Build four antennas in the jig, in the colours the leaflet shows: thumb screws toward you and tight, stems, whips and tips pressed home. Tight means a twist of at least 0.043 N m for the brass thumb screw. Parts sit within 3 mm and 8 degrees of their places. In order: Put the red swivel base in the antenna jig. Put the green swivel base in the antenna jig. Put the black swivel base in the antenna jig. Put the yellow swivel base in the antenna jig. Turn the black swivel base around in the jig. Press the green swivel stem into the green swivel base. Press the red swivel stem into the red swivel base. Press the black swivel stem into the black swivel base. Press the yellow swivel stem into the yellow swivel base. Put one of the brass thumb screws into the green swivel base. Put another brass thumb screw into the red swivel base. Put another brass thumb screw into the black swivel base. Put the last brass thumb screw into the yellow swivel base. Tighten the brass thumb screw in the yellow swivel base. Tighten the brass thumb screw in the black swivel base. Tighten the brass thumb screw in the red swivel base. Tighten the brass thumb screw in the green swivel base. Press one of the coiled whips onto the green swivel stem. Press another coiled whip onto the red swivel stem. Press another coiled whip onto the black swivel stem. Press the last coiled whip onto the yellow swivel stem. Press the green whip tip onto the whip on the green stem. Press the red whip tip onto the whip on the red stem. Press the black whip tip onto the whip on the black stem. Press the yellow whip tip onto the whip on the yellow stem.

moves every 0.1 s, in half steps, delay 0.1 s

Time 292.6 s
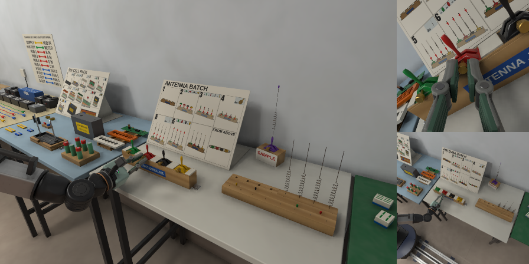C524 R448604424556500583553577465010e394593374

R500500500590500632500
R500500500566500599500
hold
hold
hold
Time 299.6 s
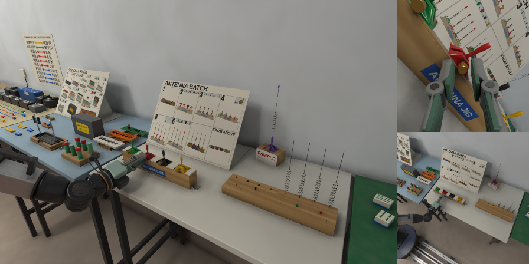C524 R447604424556500583521403486019e394593374

R500500500431500402500
R500500500461500442500
hold
R500500500495500491500
hold
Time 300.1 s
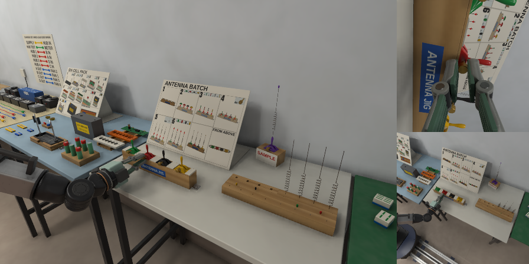C524 R447604424556500583478404515010e394593374

R500500500504500506496
R500500500527500541500
R500500500556500582500
R500500500578500614500
R500500500588500631500
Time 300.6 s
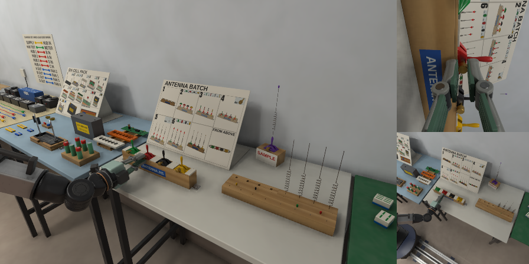C524 R447604424556500583501400499010e394593374

R500500500592500637500
R500500500593500640500
R500500500595500640500
R500500500595500640500
R500502500595500640500
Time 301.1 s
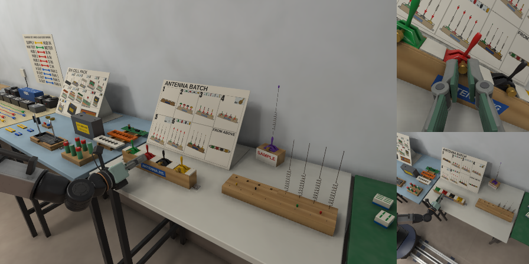C524 R447604424556500583578466448010e394593374

R500502500595500640500
R500500500595500640500
R500500500593500640500
R500500500593500640500
R500500500593500640500
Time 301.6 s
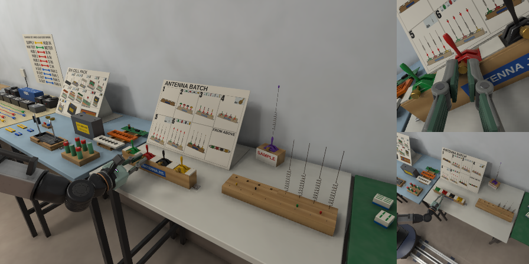C524 R447604424556500583560570460010e394593374

R500500500595502640500
R500500500590502632500
R500500500566502599500
R500500500539500558500
hold
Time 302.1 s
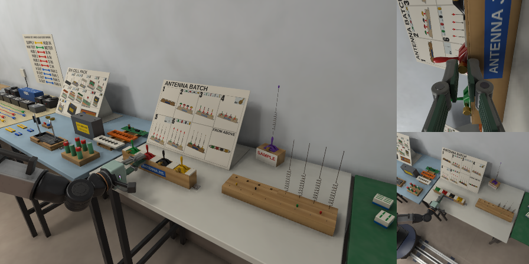C524 R447604424557500582493600505010e393593374

hold
hold
hold
R500500500500500500510
R500500500500500500509
hold
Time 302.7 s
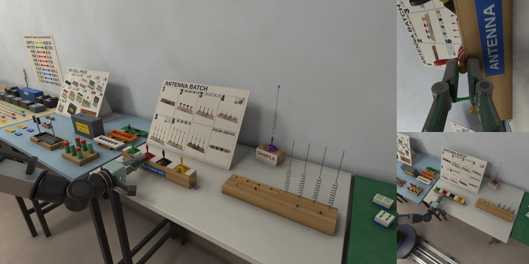C524 R447604424556500583486599510011e393593374

hold
R500500500496500494500
R500500500473500459500
R500500500446500419500
R500500500422500386500
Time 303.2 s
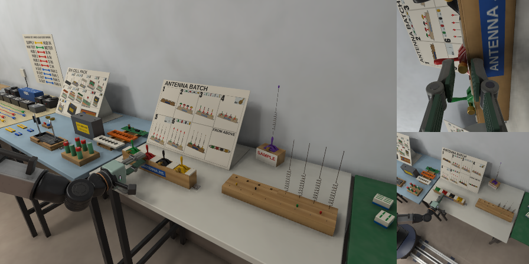C524 R447604424556500583502600499019e393593374

R500500500412500369500
R500500500408500363500
R500500500406500362500
R500500500405500360500
R500500500405500360500
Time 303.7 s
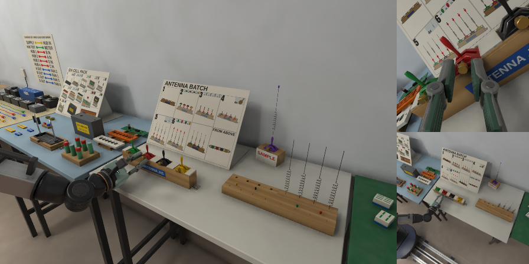C524 R447604424556500583569556454019e394593374

R500500500405500360500
R500500500405500360500
R500500500405500360500
R500500500405500360500
R500500500405500360500
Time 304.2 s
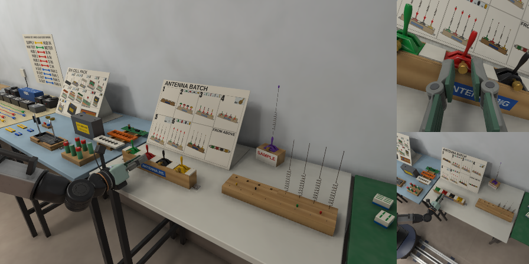C524 R447604424556500583566440455019e394593374

R500500500406500362500
R500500500406500362500
R500500500410500368488
R500500500434500401500
R500500500459500441500
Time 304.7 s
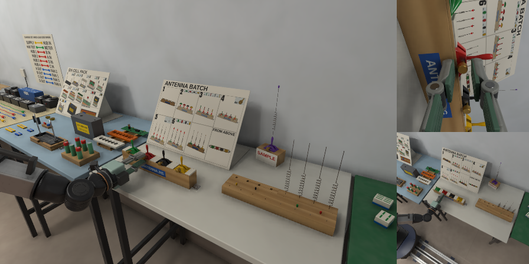C524 R447604424556500583489401508016e394593374

R500500500482500474500
hold
hold
R500502500504500506496
R500502500529500541500
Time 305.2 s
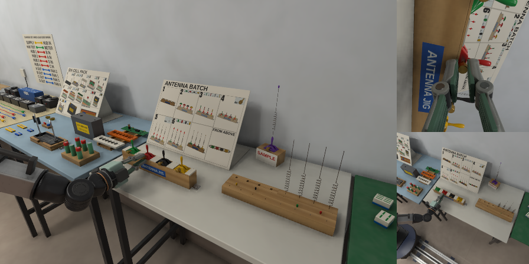C524 R447604424556500583478404515010e394593374

R500500500556500582500
R500500500577500616500
R500500500588500631500
R500500500592500637500
R500502500594500638500
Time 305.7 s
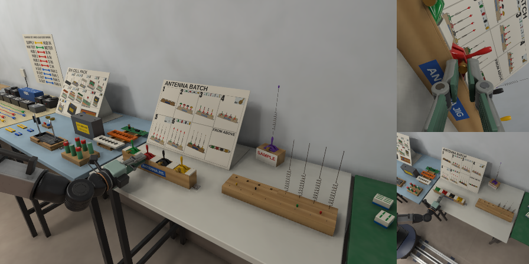C524 R447604424556500583543415471010e394593374

R500500500595500640500
R500500500595500640500
R500500500595500640500
R500500500593500640500
R500500500595500640500
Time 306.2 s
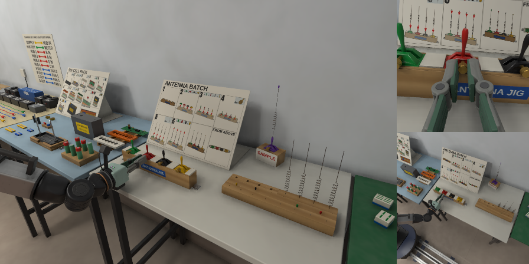C524 R447604424556500583582510444010e394593374

R500500500595500640500
R500500500595500640500
R500500500596500639500
R500500500594500638500
R500500500590500632510
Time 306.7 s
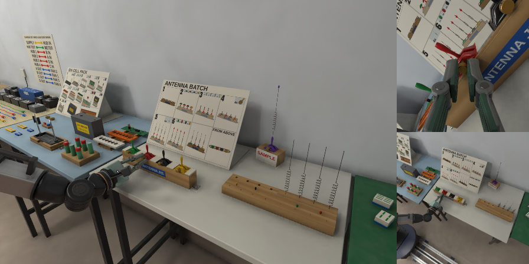C524 R448604424556500583537589475010e394593374

R500500500566500599509
hold
R500500500518500526500
R500500500501500503500
R500500500474500462500
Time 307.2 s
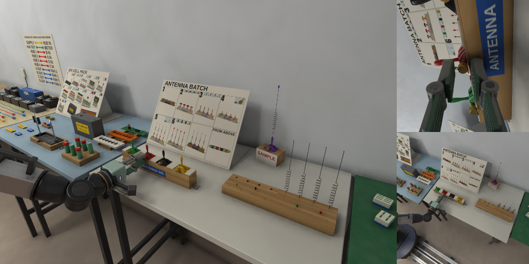C524 R448604424556500583486599510019e393593374

R500500500446500419500
R500500500422500386500
R500500500412500369500
R500500500408500363500
R500500500404500361500
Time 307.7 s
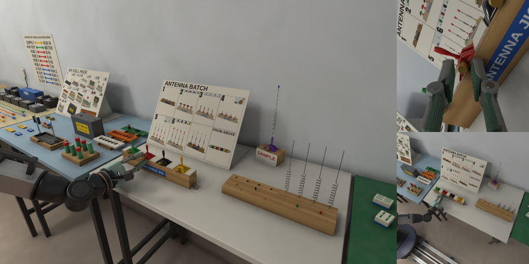C524 R447604424556500583542586472019e394593374

R500500500405500360500
R500500500405500360500
R500500500405500360500
R500500500407500360500
R500500500407500360500
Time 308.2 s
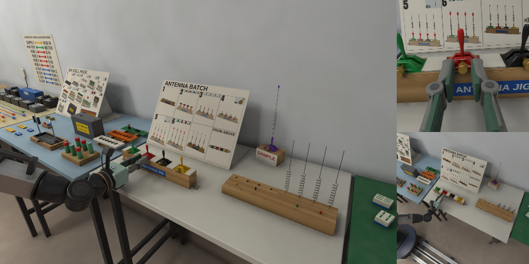C524 R448604424556500583581481445019e394593374

R500500500405500360500
R500500500405500360500
R500500500405500360500
R500500500404500361500
R500500500410500368488
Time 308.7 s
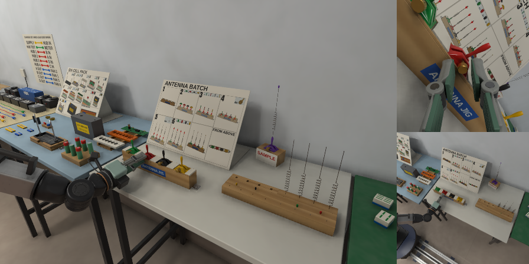C524 R447604424556500583521403486019e394593374

R500500500433500403500
R500500500461500442500
hold
hold
hold
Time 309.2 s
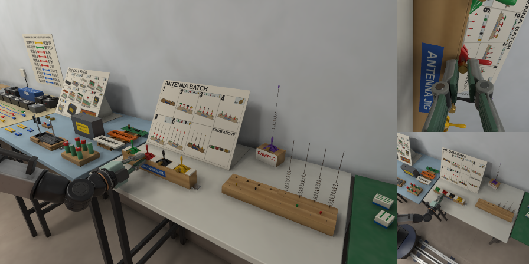C524 R447604424556500583478404515010e394593374

R500502500504500506496
R500502500527500541500
R500500500556500582500
R500500500578500614500
R500500500588500631500
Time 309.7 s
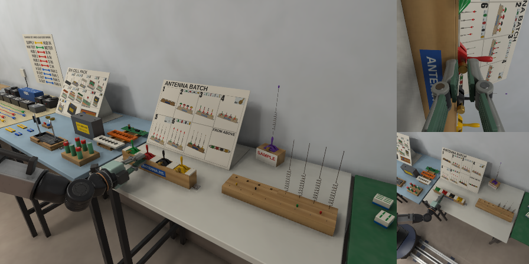C524 R448604424556500583510401494010e394593374

R500500500592500637500
R500500500594500638500
R500500500596500639500
R500500500595500640500
R500500500595500640500
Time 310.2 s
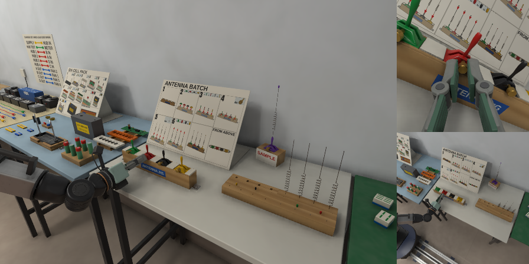C524 R447604424556500583578465447010e394593374

R500500500595500640500
R500500500595500640500
R500500500595500640500
R500500500593500640500
R500500500593500640500
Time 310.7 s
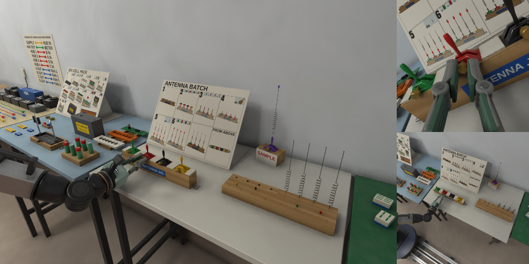C524 R447604424556500583560570460010e394593374

R500500500593500640500
R500500500590500632500
R500500500566500599500
R500500500541500559500
hold
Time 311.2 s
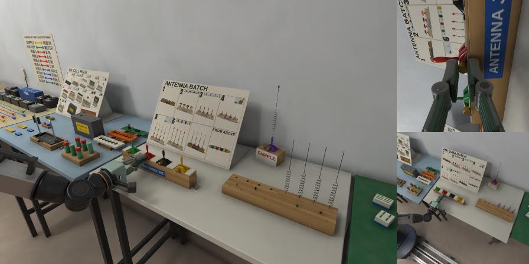C524 R447604424556500583493600505010e394593374

hold
hold
hold
R500500500500500500510
R500500500500500500509
hold
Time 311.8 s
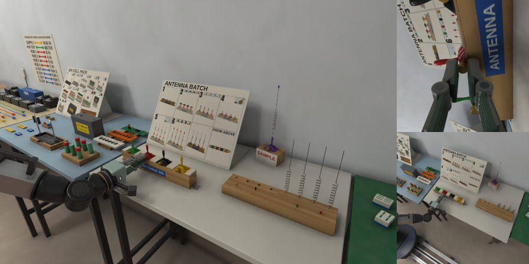C524 R448604424556499583486598510011e394593374

hold
R500500500494500493500
R500500500474500462500
R500500500447500426500
R500502500428500394500
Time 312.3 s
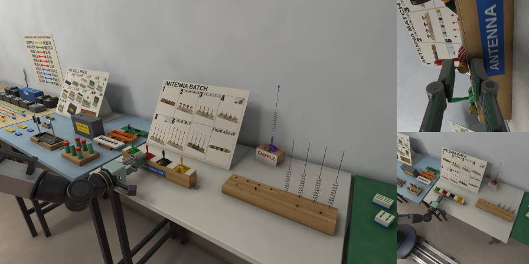C524 R447604424556500583494600504019e394593374

R500500500418500380500
R500500500414500374500
R500500500413500371500
R500500500413500371500
R500500500413500371500
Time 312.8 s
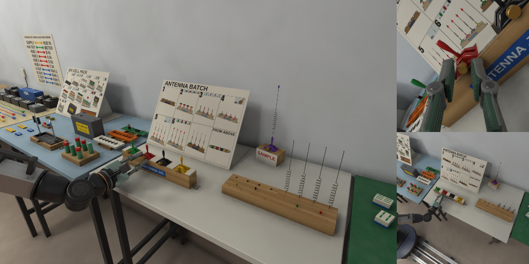C524 R447604424556500583564563456019e394593374

R500500500413500371500
R500500500414500369500
R500500500412500369500
R500500500411500371500
R500500500411500371500
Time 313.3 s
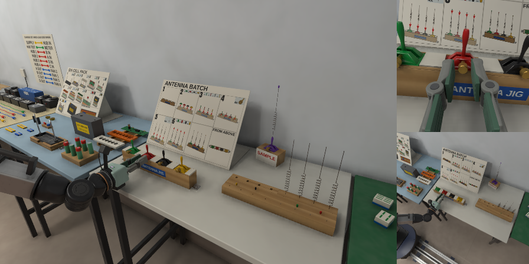C524 R448604424556500583578465447019e394593374

R500500500413500371500
R500500500413500371500
R500500500417500377488
R500500500437500409500
hold
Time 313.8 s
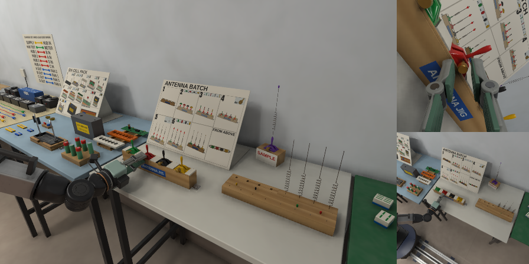C524 R447604424556500583516402489019e394593374

hold
hold
R500500500499500497500
R500500500504500506496
R500500500527500541500
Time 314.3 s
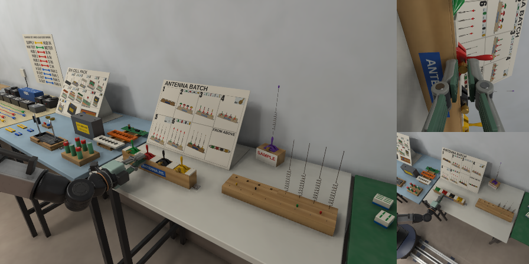C524 R448604424556500583500400500010e394593374

R500500500556500582500
R500500500578500614500
R500500500589500629500
R500502500593500635500
R500502500594500638500
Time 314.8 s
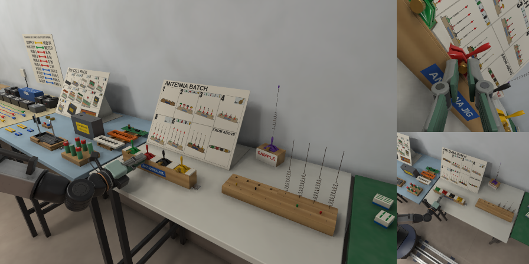C524 R448604424556500583554424464010e394593374

R500500500595500640500
R500500500595500640500
R500500500595500640500
R500500500595500640500
R500500500595500640500
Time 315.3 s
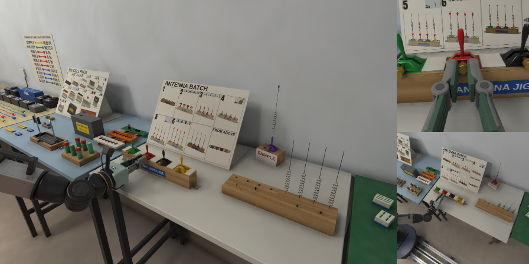C524 R448604424556500583582514444010e394593374

R500500500595500640500
R500500500595500640500
R500500500590500632510
R500500500566500599509
R500500500539500558500
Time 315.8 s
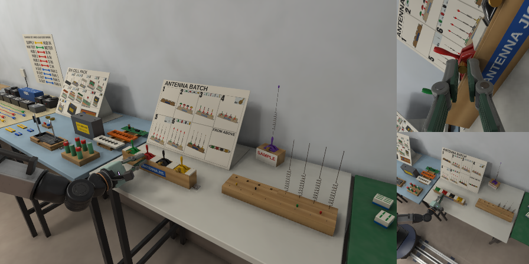C524 R448604424556500583517598488018e393593374

hold
R500500500501500503500
R500500500477500465500
R500500500449500426500
R500500500429500395500
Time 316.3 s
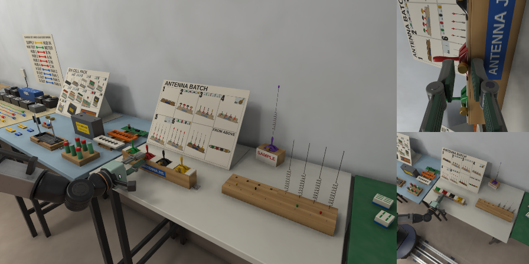C524 R448604424556500583508599494019e393593374

R500500500420500381500
R500500500415500377500
R500500500414500374500
R500500500414500374500
R500500500414500374500
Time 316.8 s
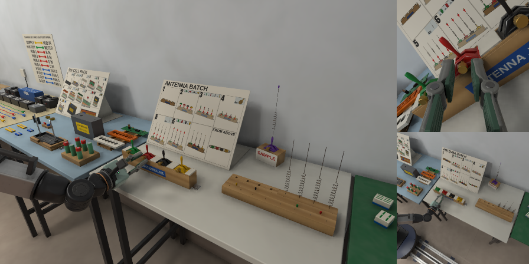C524 R448604424556500583572550451019e394593374

R500500500414500374500
R500500500414500374500
R500500500414500374500
R500500500414500374500
R500500500414500374500
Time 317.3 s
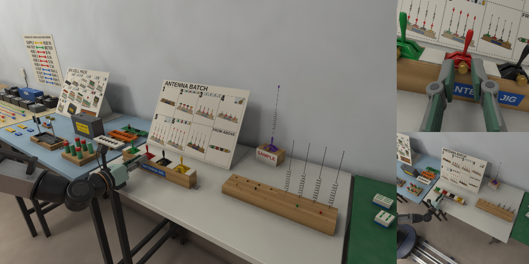C524 R448604424556500583577462448019e394593374

R500500500412500373500
R500500500412500373500
R500500500416500379487
R500500500439498409500
hold
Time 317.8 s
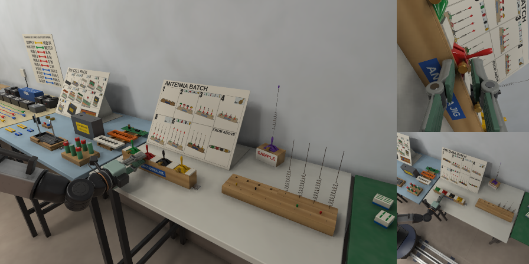C524 R448604424556500583514401491019e393593374

hold
R500500500499500497500
R500500500525500535500
R500500500552500576500
R500500500574500608500
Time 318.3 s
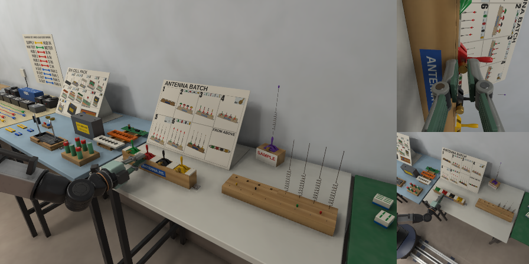C524 R448604424556500583499400500010e394593374

R500500500583500623500
R500500500587500629500
R500500500588500631500
R500502500588500631500
R500500500584500625500
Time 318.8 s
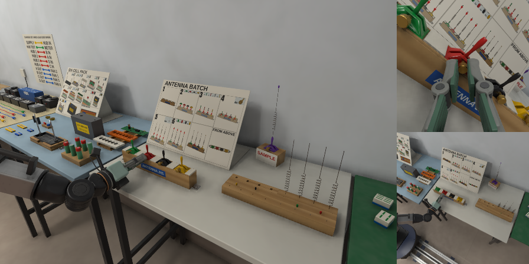C524 R448604424556500583563435457010e394593374

R500500500562500593500
hold
R500500500517500524500
hold
hold
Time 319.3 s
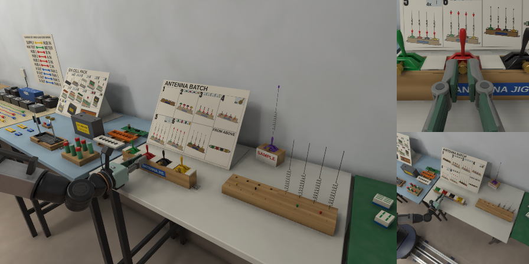C524 R448604424556500583583499444010e394593374

hold
R500500500506502511500
R501500498514502520500
R500500500521500530500
R500500500523500535500
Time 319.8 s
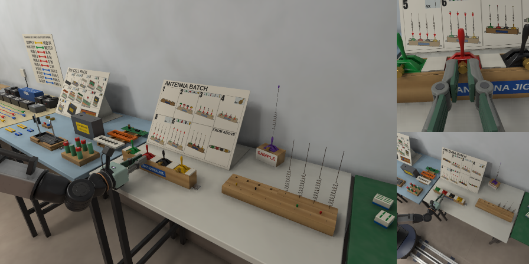C524 R448604424556500583582507444010e394593374

R500500500525500535500
R498500499525500535500
R500500500525500535500
R500502500525500535500
R500502500524500537500
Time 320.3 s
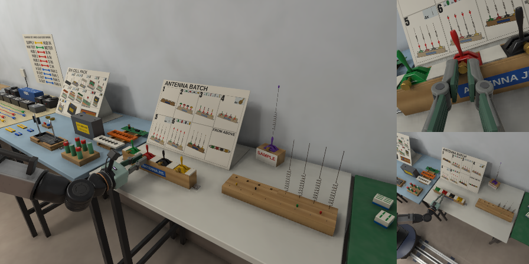C524 R448604424556499583578535448010e394593374

R500502500524500537500
R500500500524500537500
R500500500524500537500
R500500500524500537500
R498502499523500535500
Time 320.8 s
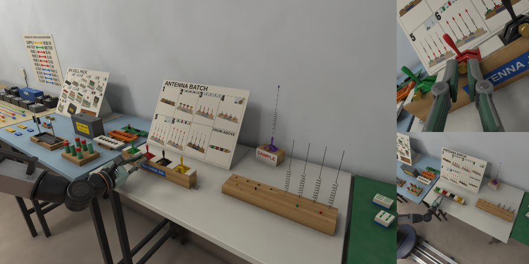C524 R448604424556499583566561456010e394593374

R498502499519500529500
R500500500500500500500
hold
hold
hold
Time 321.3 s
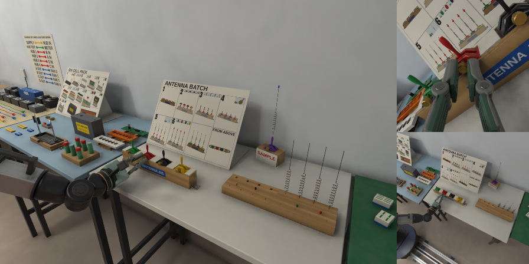C524 R448604424556500583560569459010e394593374

hold
R500500500500500500500
R500500500505500509500
R500502500511500517500
R500502500515500523500
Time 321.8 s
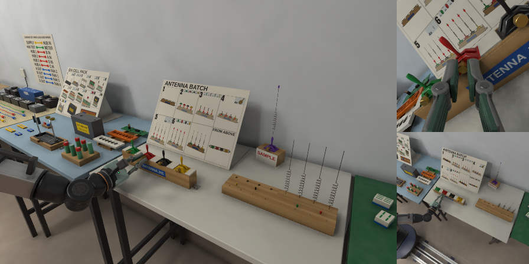C524 R448604424556500583559570460010e394593374

R500502500517500524500
R500502500512500520500
hold
hold
hold
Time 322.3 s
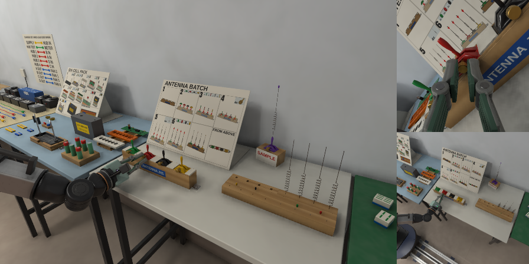C524 R448604424556500583551579466010e394593374

hold
R500502500500500500513
hold
hold
hold
hold
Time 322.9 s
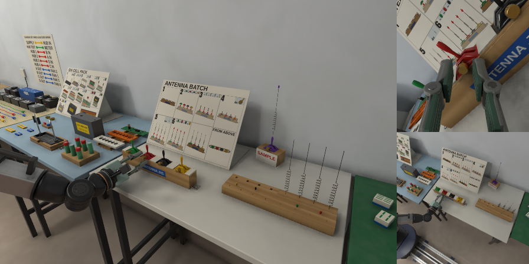C524 R448604424556500583551579466024e393593374

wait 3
R490500487499500497500
R479500477493500491500
R456500474481500471500
R436498483464500449500
R419498503449500426500
